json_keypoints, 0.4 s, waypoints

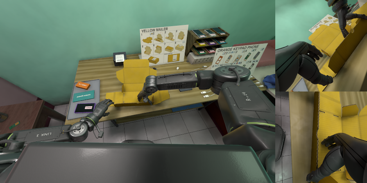R 405 -47 36, -22 -36 -91, 49 76 -42, 81, tips 13 -7 103, 18 89 104, 2 94 104, -10 90 103, -23 87 86. L 338 174 79, 48 -20 -85, -78 34 -52, 55, tips 13 -5 105, 17 -73 105, 4 -73 105, -10 -74 102, -24 -75 92. Base. Head 1 57. Camera 121 3 608, 54 1 -84, 1 -100 0
{"right": {"points": [431.3, -3.8, 145.1, 379.9, -85.2, 57.5, 429.2, -8.5, 15.0], "thumb": [13.2, -7.0, 103.3], "index": [18.1, 89.2, 103.8], "middle": [2.4, 93.6, 104.1], "ring": [-10.4, 89.9, 102.5], "little": [-23.2, 86.7, 86.4]}, "left": {"points": [281.0, 198.5, 181.6, 309.0, 186.9, 59.6, 367.7, 161.2, 98.5], "thumb": [12.9, -5.4, 104.6], "index": [17.3, -73.1, 105.4], "middle": [3.5, -72.8, 105.1], "ring": [-10.2, -73.8, 102.4], "little": [-23.5, -74.8, 91.6]}, "base": [0.0, 0.0, 0.000], "head": [0.015, 0.997]}

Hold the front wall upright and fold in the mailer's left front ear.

{"right": {"points": [430.4, -4.4, 138.0, 377.2, -87.2, 52.9, 425.9, -11.4, 8.2], "thumb": [11.9, -6.2, 103.4], "index": [18.1, 88.9, 104.1], "middle": [5.7, 86.1, 106.4], "little": [-23.5, 87.2, 85.8]}, "left": {"points": [323.3, 182.0, 152.0, 325.7, 180.8, 26.3, 393.1, 157.3, 50.3], "thumb": [13.0, -5.1, 104.6], "index": [17.3, -73.2, 105.4], "middle": [3.6, -72.9, 105.1], "ring": [-10.7, -73.7, 102.4]}, "base": [0.0, 0.1, 0.000], "head": [0.013, 0.997]}
